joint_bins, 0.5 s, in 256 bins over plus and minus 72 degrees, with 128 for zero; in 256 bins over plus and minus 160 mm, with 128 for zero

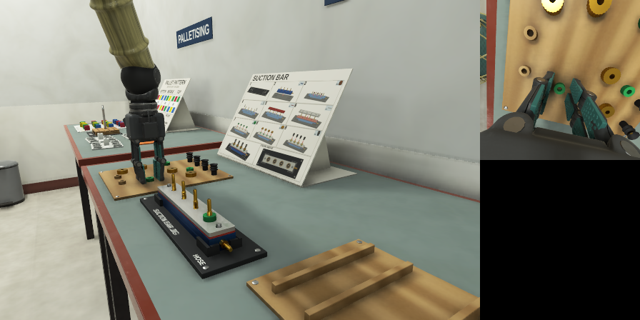R joints 133 -9 25 103 -23 -33 139, 682 67 806, 0 0 -100, 100 -9 0, 32. Torso joints 552. Camera 422 -679 1019, 57 79 -24, 81 -59 -2

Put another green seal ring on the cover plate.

128 128 128 128 128 128 128 0 128
